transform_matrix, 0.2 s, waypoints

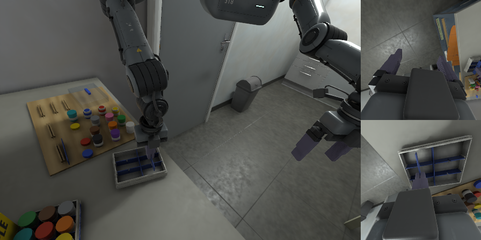R 502 -351 57, 0 0 -100, 30 -95 0, 1. L 637 75 235, 0 0 -100, 0 -100 0, 94. Base. Camera 876 -345 527, -76 16 -63, 9 99 14
right matrix: 0.955 0.297 0.000 0.502 0.297 -0.955 -0.002 -0.351 -0.001 0.002 -1.000 0.057; gripper: 0.001
left matrix: 1.000 0.000 0.000 0.637 0.000 -1.000 0.000 0.075 0.000 0.000 -1.000 0.235; gripper: 0.094
base: 0.000 0.000 0.000

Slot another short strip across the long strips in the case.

right matrix: 0.955 0.297 0.000 0.503 0.297 -0.955 -0.002 -0.349 -0.001 0.001 -1.000 0.054; gripper: 0.000
